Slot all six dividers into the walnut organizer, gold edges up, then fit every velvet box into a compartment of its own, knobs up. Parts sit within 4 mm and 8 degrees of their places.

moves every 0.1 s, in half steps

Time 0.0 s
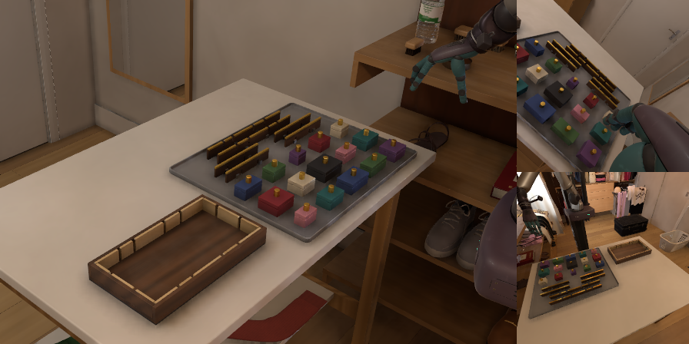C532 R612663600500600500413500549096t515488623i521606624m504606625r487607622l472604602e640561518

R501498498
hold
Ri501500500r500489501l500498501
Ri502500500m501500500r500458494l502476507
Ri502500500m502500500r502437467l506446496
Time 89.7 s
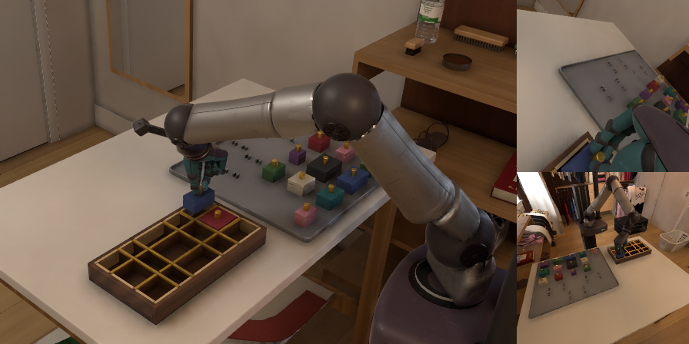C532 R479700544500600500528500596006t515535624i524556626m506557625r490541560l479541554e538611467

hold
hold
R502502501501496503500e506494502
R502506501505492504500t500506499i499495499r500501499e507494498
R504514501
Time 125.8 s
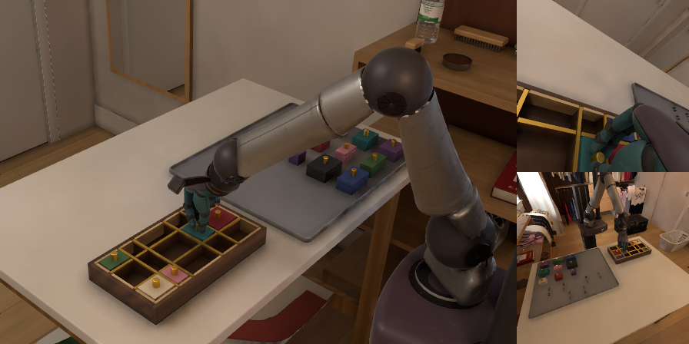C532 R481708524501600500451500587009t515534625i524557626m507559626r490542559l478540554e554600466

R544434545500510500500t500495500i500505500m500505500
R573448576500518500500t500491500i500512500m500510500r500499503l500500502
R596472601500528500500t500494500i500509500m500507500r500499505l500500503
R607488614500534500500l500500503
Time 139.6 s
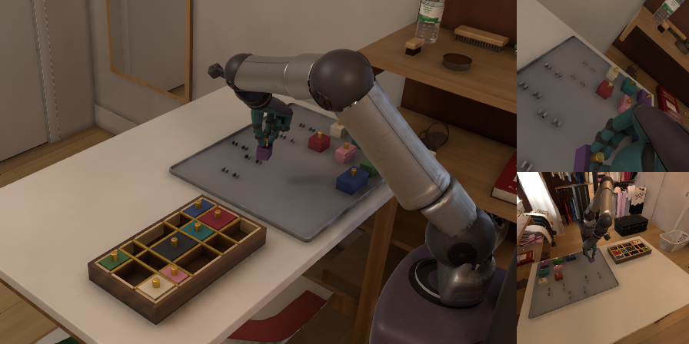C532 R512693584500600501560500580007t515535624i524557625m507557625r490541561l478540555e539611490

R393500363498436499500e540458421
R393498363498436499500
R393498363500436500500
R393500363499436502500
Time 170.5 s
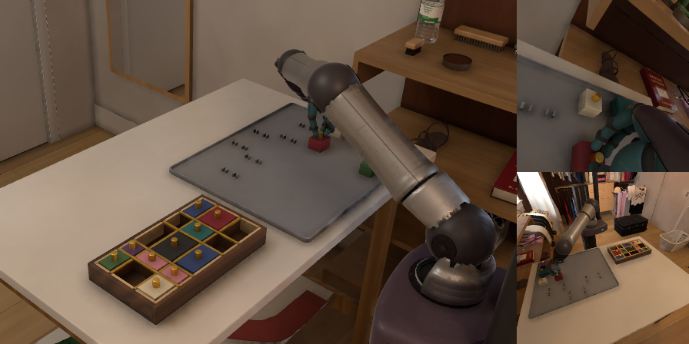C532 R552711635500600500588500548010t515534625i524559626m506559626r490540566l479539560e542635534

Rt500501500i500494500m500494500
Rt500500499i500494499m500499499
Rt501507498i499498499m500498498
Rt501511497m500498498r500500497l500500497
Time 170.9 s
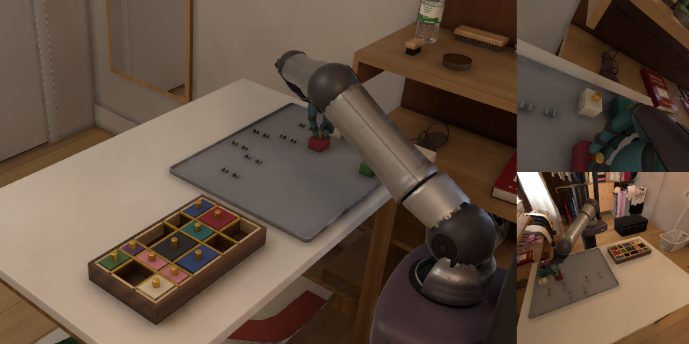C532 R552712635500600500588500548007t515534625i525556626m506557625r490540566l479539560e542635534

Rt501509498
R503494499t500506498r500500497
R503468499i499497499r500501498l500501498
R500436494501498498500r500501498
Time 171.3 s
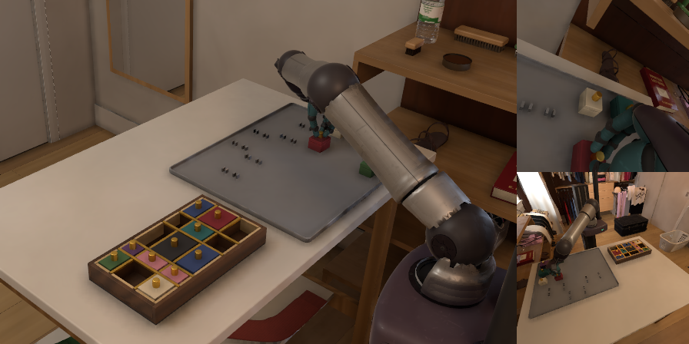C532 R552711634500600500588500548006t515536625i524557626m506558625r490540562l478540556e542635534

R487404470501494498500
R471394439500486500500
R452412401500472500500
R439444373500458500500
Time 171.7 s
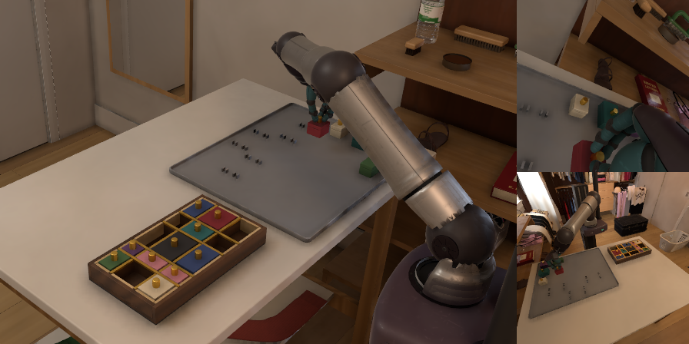C532 R548696628500600500584500554006t515536624i524557626m506558625r490541561l478540555e543624525

R430474355498446499500
R428490348498440499500l501500499
R427496345498436499500t500507499m500496499r499500499
R427498345500436500500e556422377
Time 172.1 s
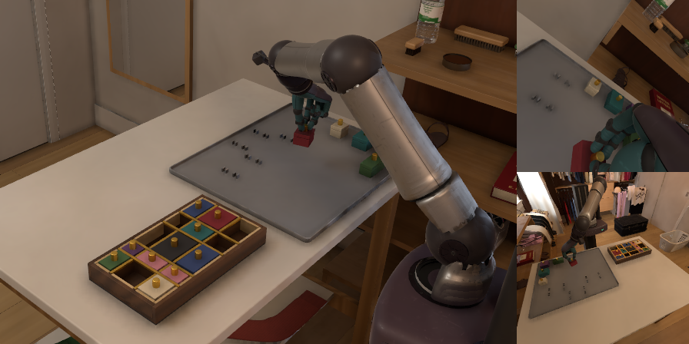C532 R537693604500600500564500577006t515536625i524557626m506558626r490541561l479540555e545609502

R427500345500436500500t500507498r500501498l500500499
R427500345500436500500
R426500347498436499500
R426500347497436501500
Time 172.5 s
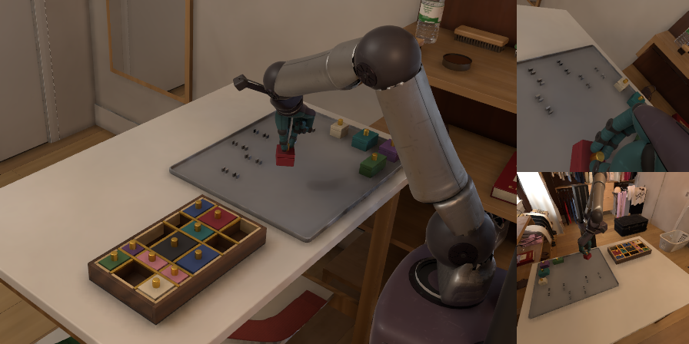C532 R525693580501600501533499594006t515536625i524557626m506558626r490542559l479540554e556598484

R428500348497436501500
R428500348497436501500
R428500348498436499500
R426500347500436500500
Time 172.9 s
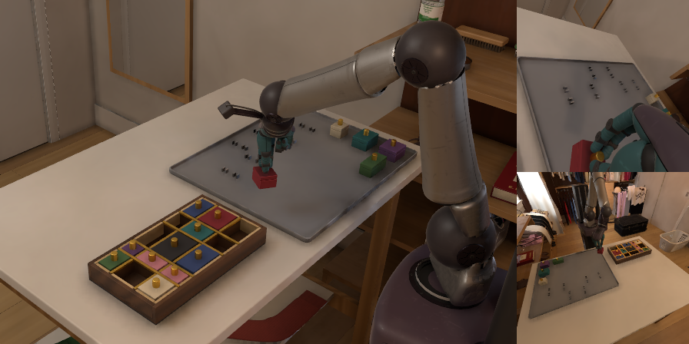C532 R513693556500600500498500600006t515536625i524557626m506558626r490542559l479540554e568593475

R426500347500436500500
R428500348499438502500
R428506348497444501500
R432514355497454501500
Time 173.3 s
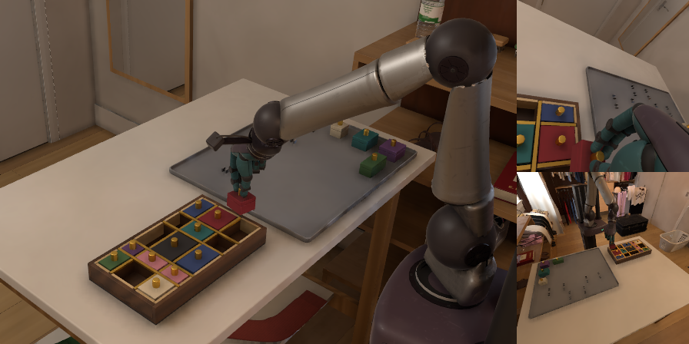C532 R501693531500600500464500593006t515536625i524557626m506558626r490542559l479540554e577590472

R446530382498468499500
R462542415
R480538453
hold
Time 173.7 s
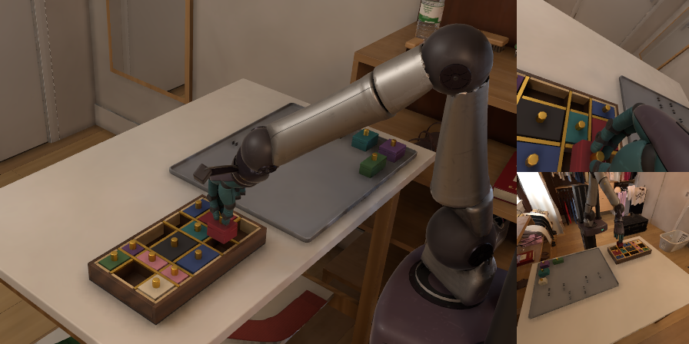C532 R493699515501600500452501588006t515536625i524557626m506558626r490542559l479540554e573591469

R500508494499500502500
hold
R502498501
hold
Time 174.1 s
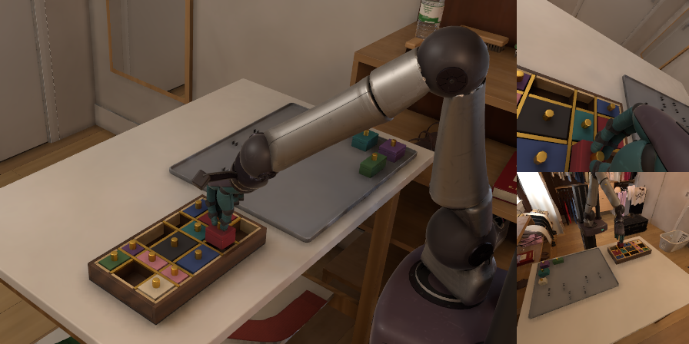C532 R492700514500600500452500588006t515536625i524557626m506558626r490542559l479540554e573592468

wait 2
R503498503
R502500505
hold
R503500503
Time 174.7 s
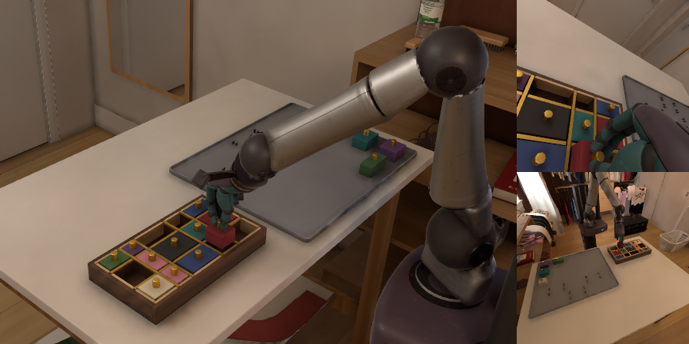C532 R492700515500600500452500588006t515536625i524557626m506558626r490542559l479540554e572592468

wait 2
R504500499502498501500
R504504499504498499500m500495498
R504514499
R504522499
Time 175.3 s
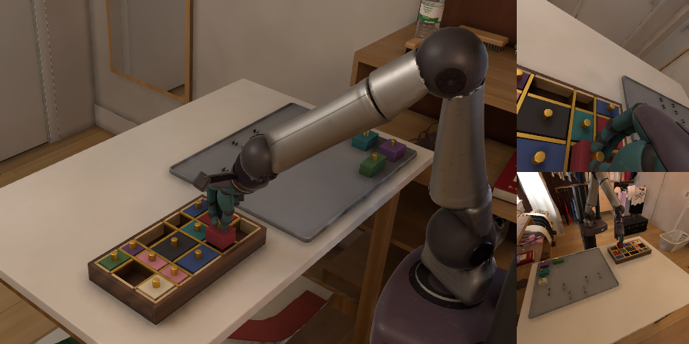C532 R493701515501600501451499587006t515536625i524557626m507557626r490542559l479540554e572592467

R502520501
hold
R504504501
hold
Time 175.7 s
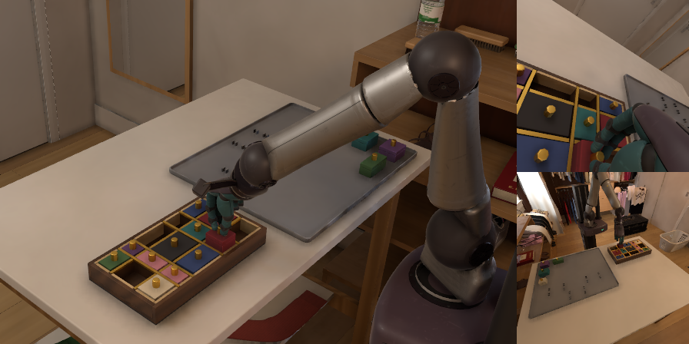C532 R493703515501600502451499587006t515536625i524557626m507557626r490542559l479540554e570593466

hold
hold
R502510501499500502500
R502522501
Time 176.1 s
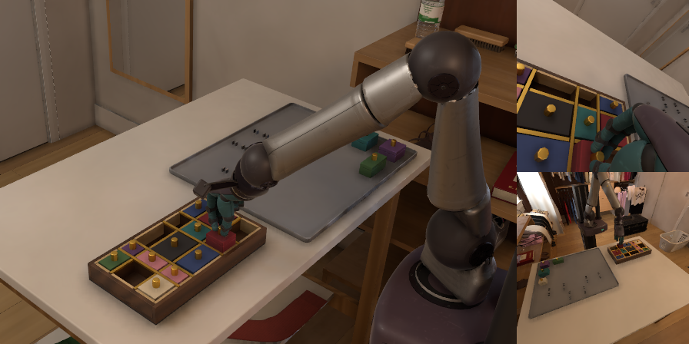C532 R493704515500600502451499587006t515536625i524557626m507557626r490542559l479540554e570593466

R502532501
R501534503
R499524502
hold
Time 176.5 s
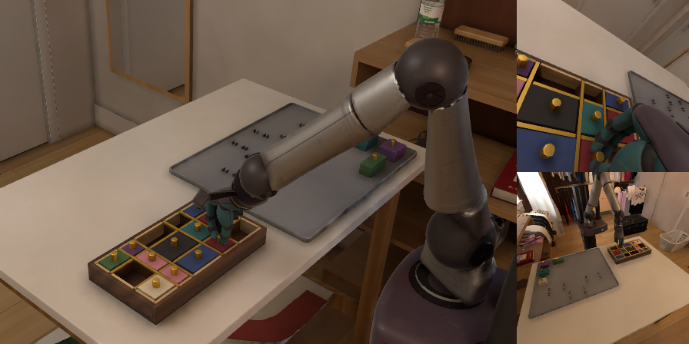C532 R492709515500600501451499587006t515536625i524557626m507557626r490542559l479540554e565595464

R502504501
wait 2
Rt500505499i500498499m499497498
R504494501t500502500i500499500m500499500
R511466510t500499500i500501500m500501500
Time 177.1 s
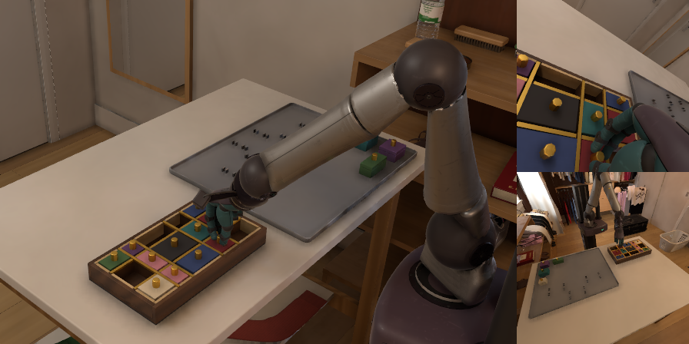C532 R493709515500600501451499587007t515535625i524558626m506558626r490542559l479540554e565595464

R524440523500502500500t500497500i500503500m501503500
R553436555499508502500t500495500i500505500m500505500
R585452585499516502500t500490499i500511499m500511499r500499503l500500502
R608476610500524500500t500493500i500508500m500508500r500498503
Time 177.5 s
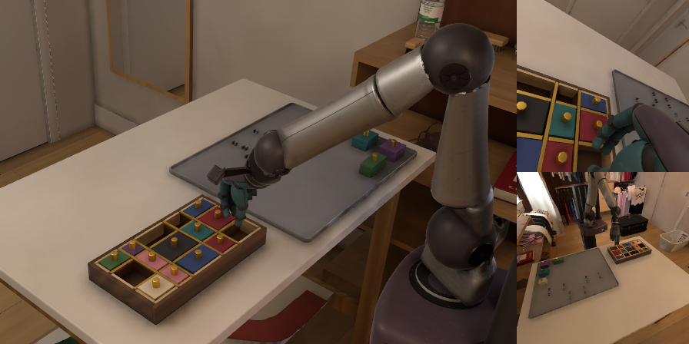C532 R501700523499600501455499589023t515528625i524566625m507566625r490541561l478540555e574591469

R619488620500530500500i500504500m500504500r500498504
R622496623500532500500t500499500r500499503l500500502
R624498624500532500500
R624500624500532500500r500500502l500500502
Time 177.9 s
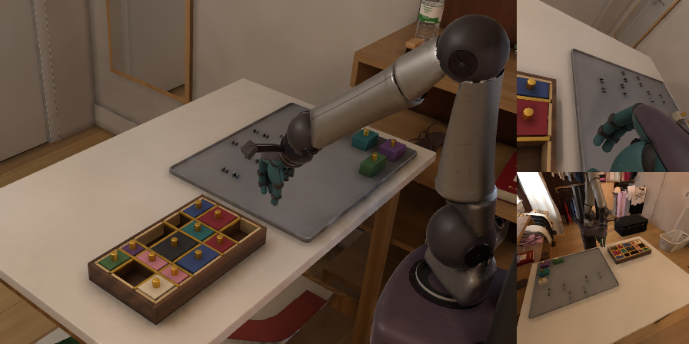C532 R520700543500600501471499596027t515526625i524567625m507568626r490540564l478540557e581589474

R623500626500532500500
R622500625500534500500r500500502l500500501
R623498626500534500500l501499502
R623498626500534500500
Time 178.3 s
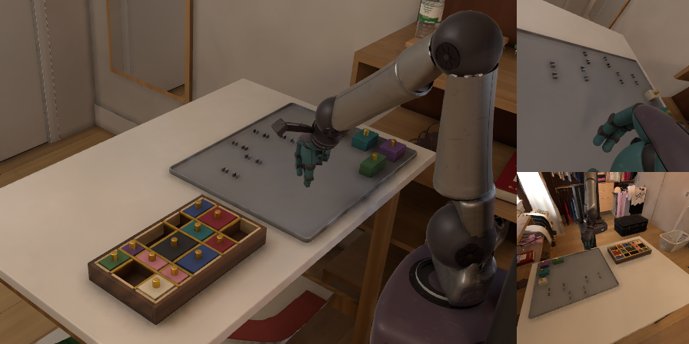C532 R539700563500600500489500599027t515526625i524567625m507568626r490540566l479540559e580589478

R623498626500532500500
R622498625500532500500
R623498626500532500500
R624500624500534500500
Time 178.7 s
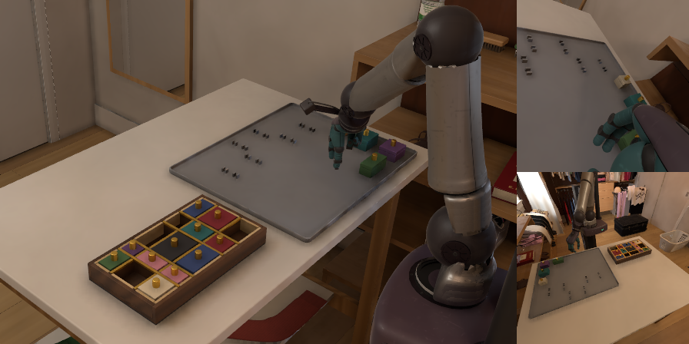C532 R558700583500600500507500600027t515526625i524567625m507568626r490540566l479539560e576591488

R624500624500532500500
R624506624500530500500
R619514620502526501500
R601532599502520501500
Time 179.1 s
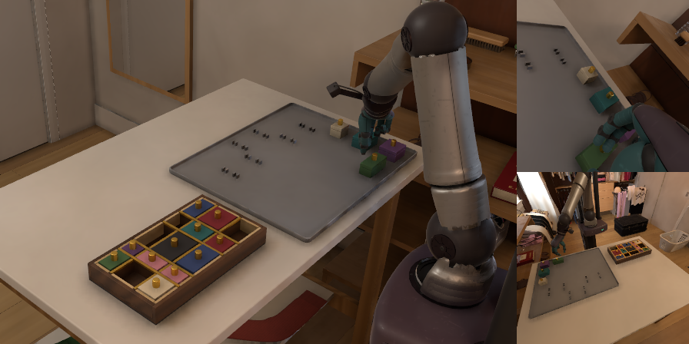C532 R577701602499600499523501597027t515526625i524567625m507568626r490540566l479539560e575594503

R575544571
R544538539
R521522518
hold
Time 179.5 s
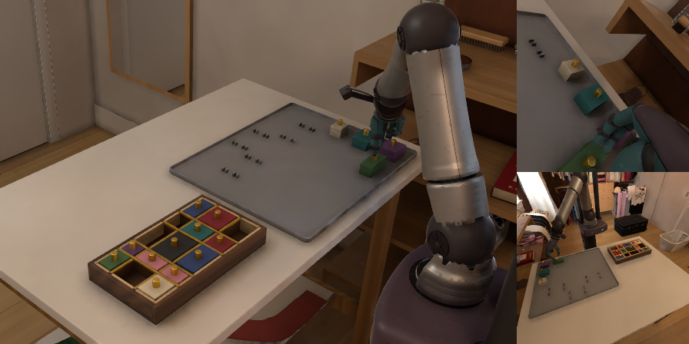C532 R584707610499600500526500597027t515526625i524567625m507568626r490540566l479539560e575598514

hold
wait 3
R499500496
hold
hold
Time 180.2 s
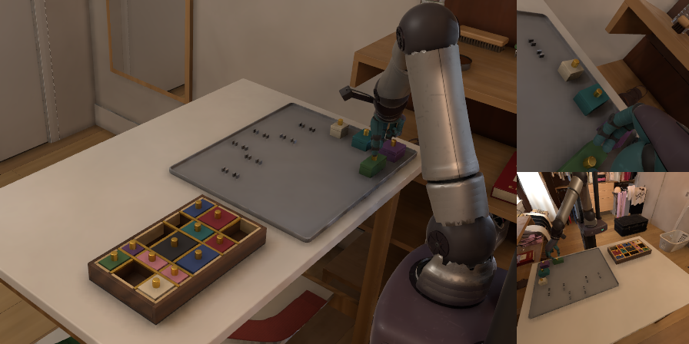C532 R584707609499600500526500596027t515526625i524567625m507568626r490540566l479539560e575598514

hold
hold
R501512496499502497500t500506500i500495500m500494500
R501524496
R501530496t500506500i500495500m500494500
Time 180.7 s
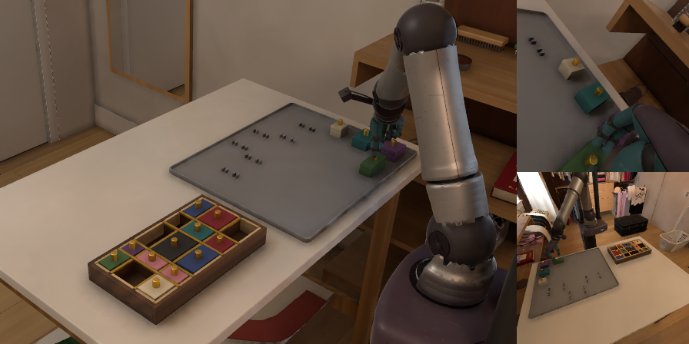C532 R584708609500600500527500596018t515530625i524564625m507563626r490540566l479539560e574599515

R503526499500502500500t500505500i500495500m500494500
R501516498t500505500i500495500m500494500
Rt500505500i500494500m500494500
Rt500501500i500494500m500499499
